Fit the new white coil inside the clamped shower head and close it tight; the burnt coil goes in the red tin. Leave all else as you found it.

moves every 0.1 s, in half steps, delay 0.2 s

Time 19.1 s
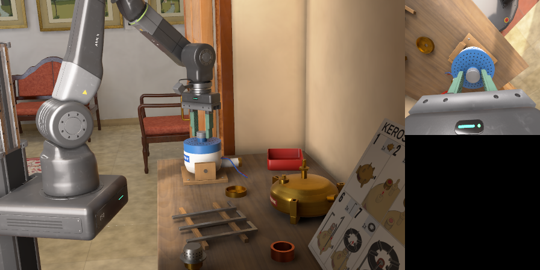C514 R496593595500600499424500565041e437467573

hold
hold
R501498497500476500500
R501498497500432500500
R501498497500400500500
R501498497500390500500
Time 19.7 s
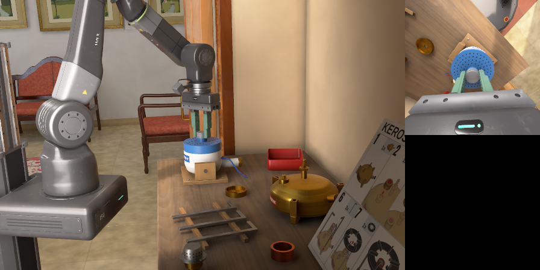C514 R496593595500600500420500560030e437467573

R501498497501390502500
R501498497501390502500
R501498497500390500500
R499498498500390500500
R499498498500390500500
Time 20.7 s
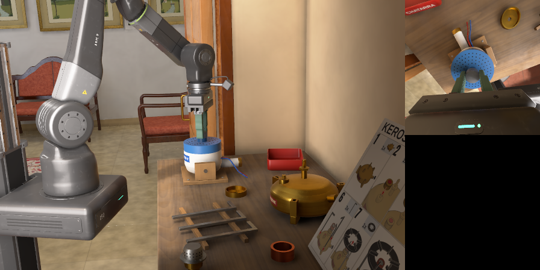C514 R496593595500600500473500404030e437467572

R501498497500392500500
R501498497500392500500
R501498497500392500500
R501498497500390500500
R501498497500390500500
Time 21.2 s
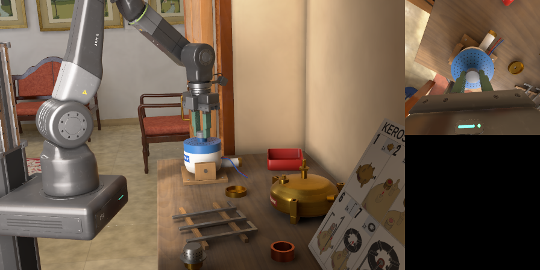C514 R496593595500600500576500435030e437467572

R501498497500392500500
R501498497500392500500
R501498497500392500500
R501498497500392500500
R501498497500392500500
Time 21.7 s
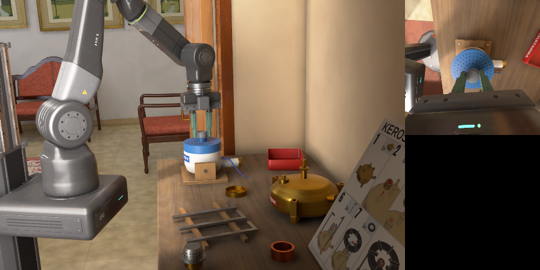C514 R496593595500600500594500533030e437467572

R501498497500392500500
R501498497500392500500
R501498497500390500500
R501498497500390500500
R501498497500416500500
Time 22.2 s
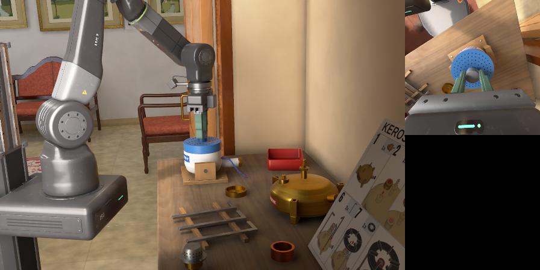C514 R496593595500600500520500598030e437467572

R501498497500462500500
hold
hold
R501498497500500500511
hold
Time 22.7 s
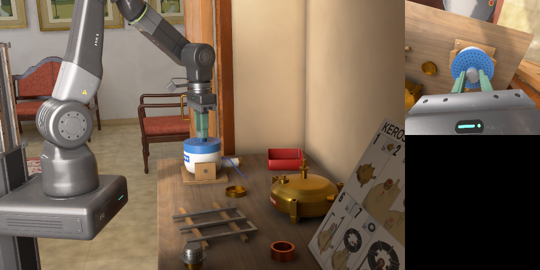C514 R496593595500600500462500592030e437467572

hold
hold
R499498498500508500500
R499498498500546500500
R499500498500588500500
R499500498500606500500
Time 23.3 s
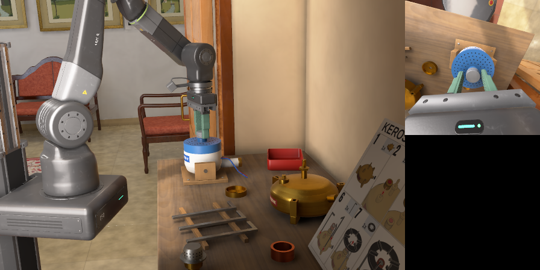C514 R496593595500600500464500593041e437467572

R497498499500608500500
R497498499499608498500
R499500498500608500500
R500500500500608500500
R499500498500608500500
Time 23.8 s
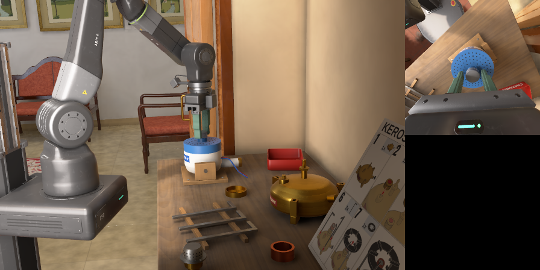C514 R496593595500600500546500589041e436467572

R499498498500608500500
R499498498500608500500
R499500498500608500500
R499500498500608500500
R499498498500608500500
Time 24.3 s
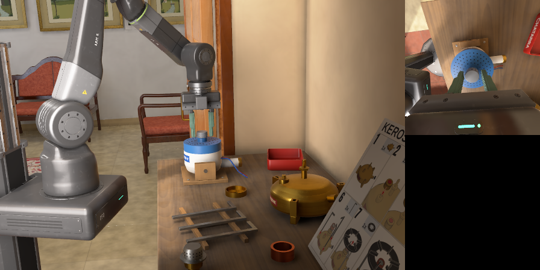C514 R496593595500600500600500496041e436467572

R499498498500608500500
R499500498500608500500
R499500498500608500500
R499498498500610500500
R499498498500610500500
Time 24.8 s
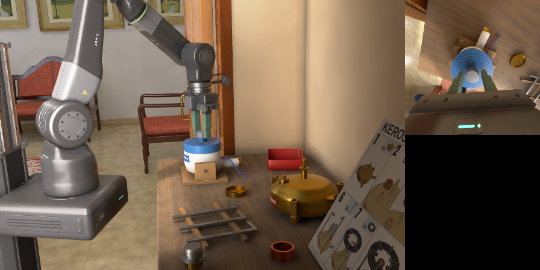C514 R496593595500600500556500417041e437467572

R499500498500608500500
R499500498502608499500
R500498500502608499500
R499498498500608500500
R499500498500608500500
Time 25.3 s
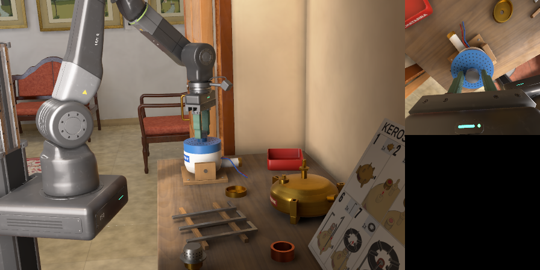C514 R496593595500600500456500410041e437467572

R499500498500608500500
R497498499500608500500
R499498498500608500500
R499500498500608500500
R499500498500600500460
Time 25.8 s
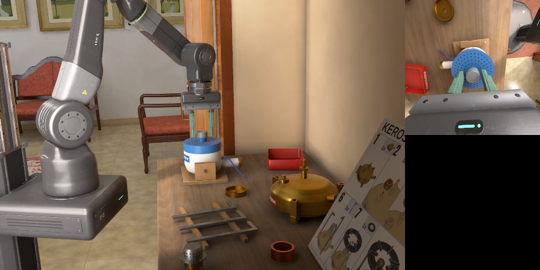C514 R496593595500600500400500502041e437467572

R499498498500562500500
R499498498500522500500
hold
R501500497499492498500
R501500497499452498500
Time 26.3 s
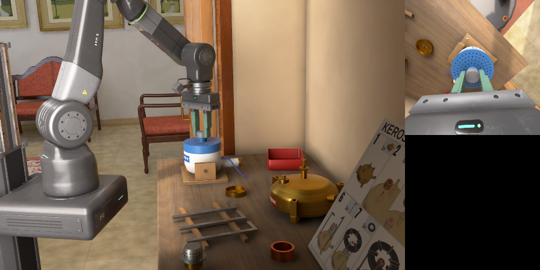C514 R496593595499600500425499566031e437467572

R501498497500412500500
R501498497500394500500
R501498497500390500500
R501498497500390500500
R501498497500390500500
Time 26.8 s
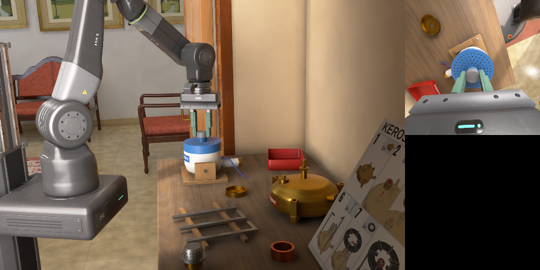C514 R496593595500600500401500517030e437467572

R499498498500390500500
R499498498500390500500
R499498498500392500500
R501498497500392500500
R501498497500392500500
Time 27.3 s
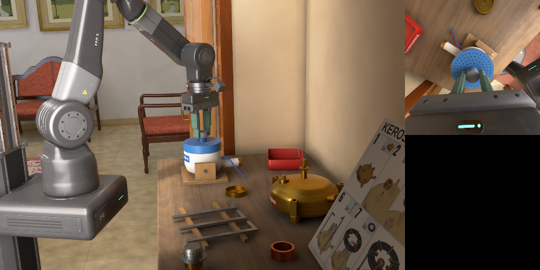C514 R496593595500600500428500430030e436467572

R501498497500392500500
R499498498500392500500
R499498498500392500500
R501498497501390502500
R501498497500390500500
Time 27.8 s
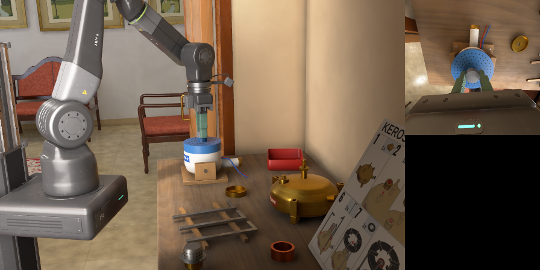C514 R496593595500600500524500403030e436467572

R501498497500392500500
R501498497500392500500
R501498497500392500500
R501498497500392500500
R501498497500392500500
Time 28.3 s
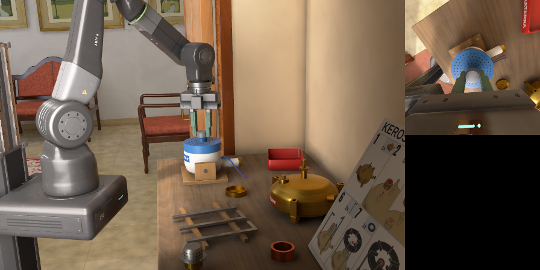C514 R496593595500600500596500471030e436467572

R501498497500392500500
R501498497500392500500
R501498497500390500500
R501498497500390500500
R501498497500392500500
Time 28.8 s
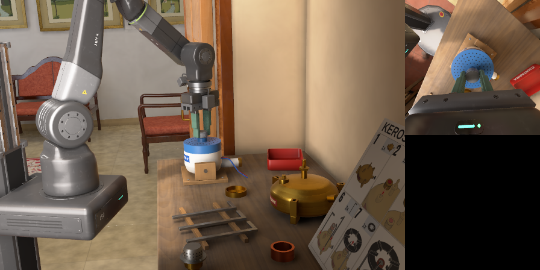C514 R496593595500600500573500568030e436467572

R501498497500392500500
R501498497500400500500
R501498497500438500500
R501498497499478498500
hold
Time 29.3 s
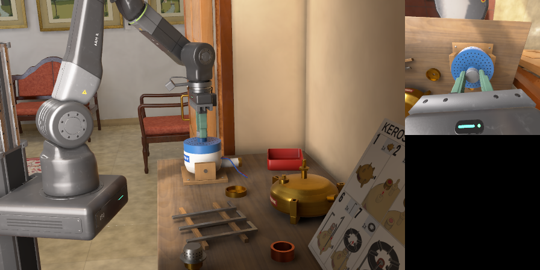C514 R496593595500600501471499596030e436467572

hold
R501498497497500499510
hold
hold
hold
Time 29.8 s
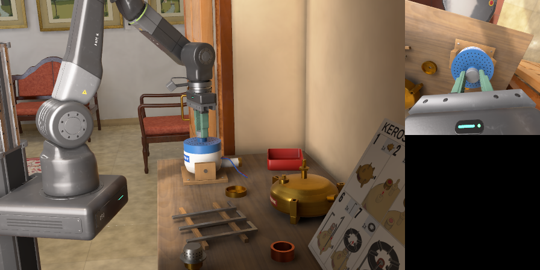C514 R496593595500600500461500592031e436467572

hold
hold
R499500498500508500500
R499500498500546500500
R499498498500588500500
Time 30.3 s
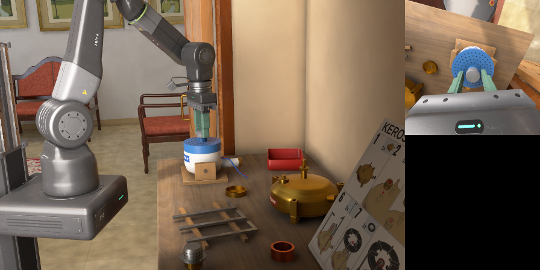C514 R496593595500600500462500593040e436467572

R499498498502606499500
R499500498502608499500
R499500498500608500500
R499500498500608500500
R497498499500608500500
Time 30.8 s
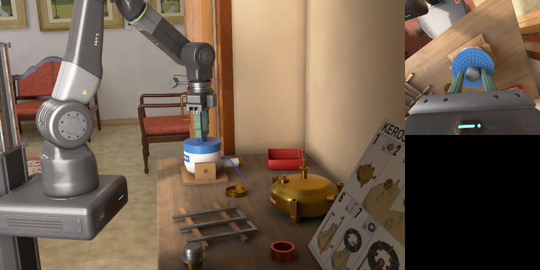C514 R496593595500600500536500593040e436467572

R497498499500608500500
R500498500500608500500
R499500498500608500500
R499500498500608500500
R499500498500608500500
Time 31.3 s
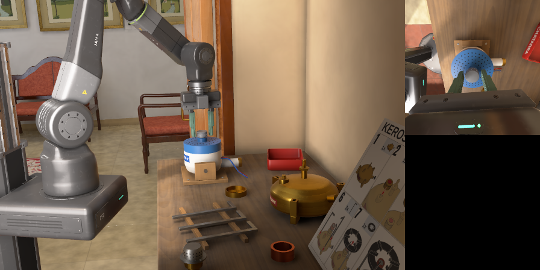C514 R496593595500600500600500506040e436467572

R499498498500608500500
R499498498500608500500
R499498498500608500500
R499500498500610500500
R499500498502610499500
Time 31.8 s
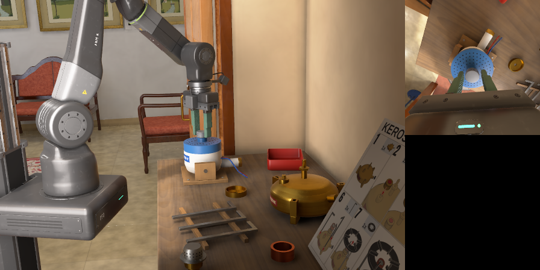C514 R496593595500600500556500417040e436467572

R499500498502608499500
R499498498500608500500
R499498498500608500500
R499500498500608500500
R499500498500608500500
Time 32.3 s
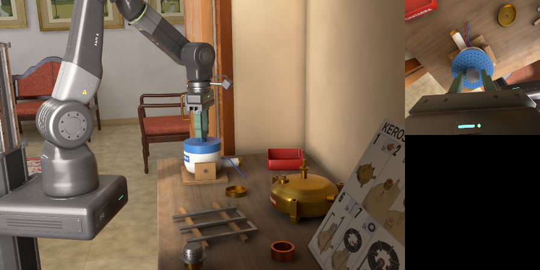C514 R496593595500600500456500410040e436467572

R500498500500608500500
R499498498500608500500
R499500498502608499500
R499500498502608499500
R499498498500608500500
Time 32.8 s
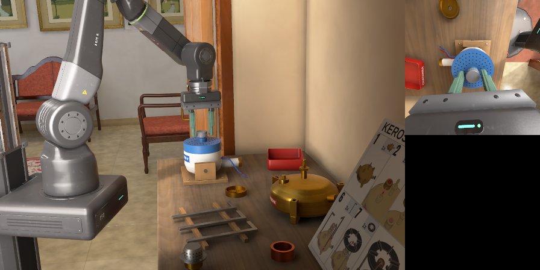C514 R496593595500600500400500492040e436467572

R499498498500600500460
R499500498500562500500
R499500498500522500500
hold
hold
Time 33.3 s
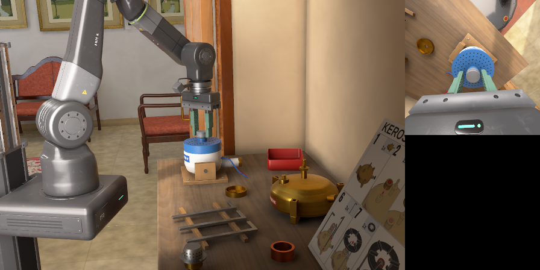C514 R496593595500600500425500566040e436467572

hold
R501498497499492498500
R501498497499454498500
R501498497500412500500
R501498497500394500500
R501498497500390500500
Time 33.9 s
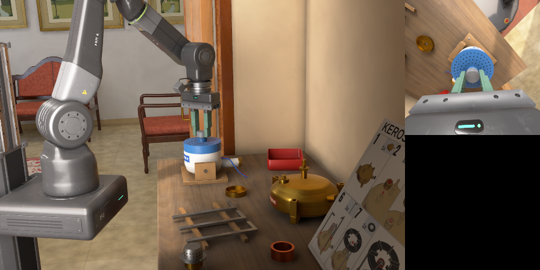C514 R496593595500600500416500554031e436467572

R501498497500390500500
R501498497500390500500
R501498497500390500500
R501498497500390500500
R501498497500390500500
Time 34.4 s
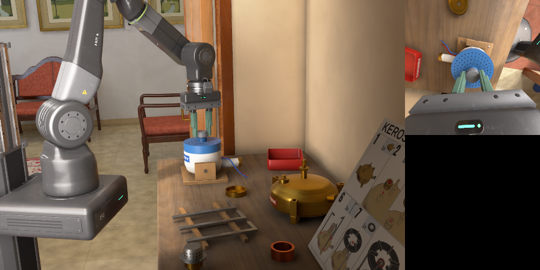C514 R496593595500600500406500466031e436467572

R501498497500390500500
R501498497500390500500
R501498497500390500500
R501498497500390500500
R501498497500392500500
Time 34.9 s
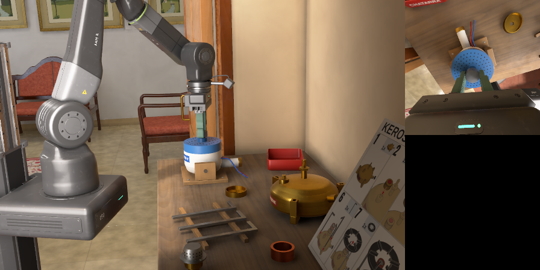C514 R496593595500600500482500402031e436467572

R501498497500392500500
R501498497500390500500
R501498497500390500500
R501498497500390500500
R501498497500390500500
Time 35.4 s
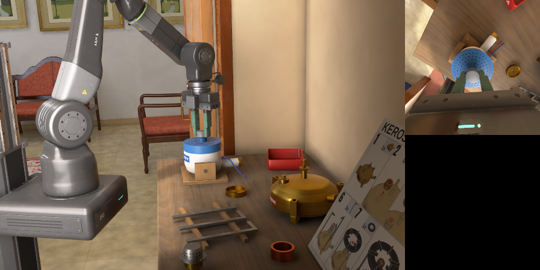C514 R496593595500600500582500443031e436467572

R501498497500390500500
R501498497500390500500
R501498497500390500500
R501498497498390501500
R501498497498390501500
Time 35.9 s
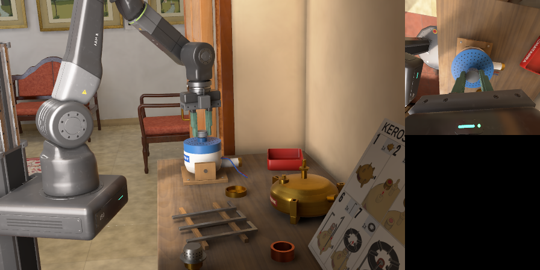C514 R496593595500600500595500532031e436467572

R501498497500390500500
R501498497500390500500
R501498497500390500500
R501498497500398500500
R501498497499438498500
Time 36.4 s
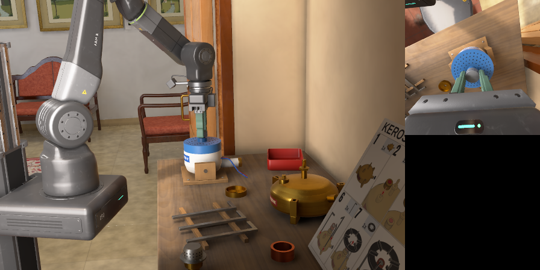C514 R496593595500600500520500598031e436467572

R501498497499478498500
hold
hold
R501498497500500500510
hold
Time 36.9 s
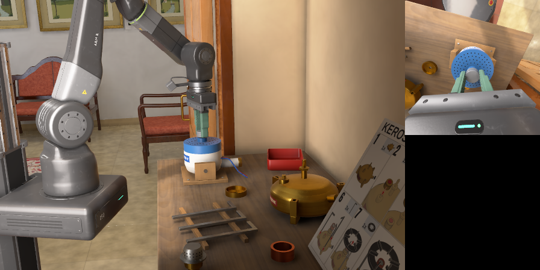C514 R496593595500600500462500592031e436467572

hold
hold
R499498498500508500500
R499498498500546500500
R499500498500586500500
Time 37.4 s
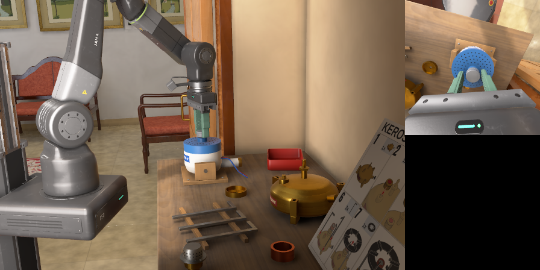C514 R496592595500600500462500592041e436467572

R499500498500604500500
R497500499500608500500
R497498499500608500500
R499498498500608500500
R499498498500608500500
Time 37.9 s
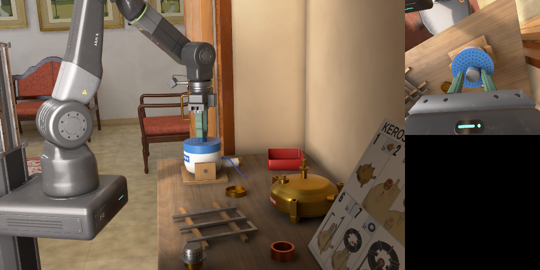C514 R496592595500600500536500593041e436467572

R499500498498610501500
R499500498498610501500
R500500500500608500500
R500498500500608500500
R499498498500608500500
